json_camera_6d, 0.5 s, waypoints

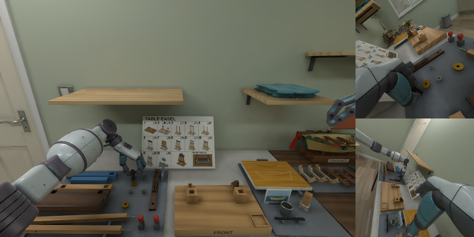R 510 32 444, -17 88 45, -80 -39 46, 119, tips 21 -14 152, 30 130 154, 6 130 155. L -225 270 821, 0 94 34, -100 0 -1, 22, tips 21 -37 154, 30 -79 155, 6 -80 154. Base. Head 0 20. Camera 1389, 0 -94 -34
{"right": {"position": [0.510, 0.032, 0.444], "rotation": [-0.579, 0.277, -0.767, -0.797, -0.390, 0.461], "gripper": 0.119, "thumb": [0.021, -0.014, 0.152], "index": [0.030, 0.130, 0.154], "middle": [0.006, 0.130, 0.155]}, "left": {"position": [-0.225, 0.270, 0.821], "rotation": [0.014, 0.342, -0.940, -1.000, 0.000, -0.015], "gripper": 0.022, "thumb": [0.021, -0.037, 0.154], "index": [0.030, -0.079, 0.155], "middle": [0.006, -0.080, 0.154]}, "base": [0.000, 0.000, 0.000], "head": [0.001, 0.350]}

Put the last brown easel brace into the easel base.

{"right": {"position": [0.510, 0.032, 0.445], "rotation": [-0.579, 0.277, -0.767, -0.797, -0.390, 0.461], "gripper": 0.119, "thumb": [0.021, -0.014, 0.152], "index": [0.030, 0.130, 0.154], "middle": [0.006, 0.130, 0.155]}, "left": {"position": [-0.226, 0.273, 0.822], "rotation": [0.015, 0.342, -0.939, -1.000, -0.001, -0.016], "gripper": 0.011, "thumb": [0.021, -0.043, 0.154], "index": [0.030, -0.074, 0.155], "middle": [0.006, -0.075, 0.154]}, "base": [0.000, 0.000, 0.000], "head": [-0.002, 0.351]}
